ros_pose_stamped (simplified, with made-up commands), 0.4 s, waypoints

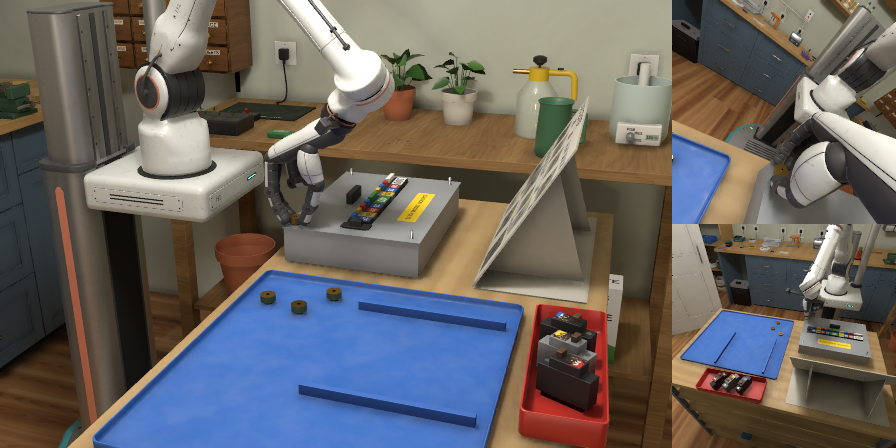R 408 -158 94, -1 0 -100, -98 18 1, 17, tips 23 47 176, 33 84 178, 9 86 177, -14 58 85, -30 57 77. Base. Camera 950 -1407 599, -32 87 -36, 94 34 -2
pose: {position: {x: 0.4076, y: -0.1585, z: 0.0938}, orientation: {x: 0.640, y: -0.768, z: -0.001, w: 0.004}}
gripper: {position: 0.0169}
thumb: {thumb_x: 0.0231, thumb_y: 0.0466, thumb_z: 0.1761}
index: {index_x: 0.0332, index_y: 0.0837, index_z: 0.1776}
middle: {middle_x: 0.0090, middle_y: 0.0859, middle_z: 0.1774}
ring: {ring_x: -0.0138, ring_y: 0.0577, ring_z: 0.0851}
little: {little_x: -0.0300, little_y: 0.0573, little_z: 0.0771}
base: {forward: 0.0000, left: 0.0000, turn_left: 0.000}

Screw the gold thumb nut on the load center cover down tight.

pose: {position: {x: 0.4075, y: -0.1581, z: 0.0923}, orientation: {x: 0.526, y: -0.850, z: -0.004, w: 0.001}}
gripper: {position: 0.0004}
thumb: {thumb_x: 0.0233, thumb_y: 0.0696, thumb_z: 0.1685}
index: {index_x: 0.0316, index_y: 0.0720, index_z: 0.1736}
middle: {middle_x: 0.0084, middle_y: 0.0738, middle_z: 0.1723}
ring: {ring_x: -0.0142, ring_y: 0.0596, ring_z: 0.0805}
little: {little_x: -0.0302, little_y: 0.0585, little_z: 0.0733}
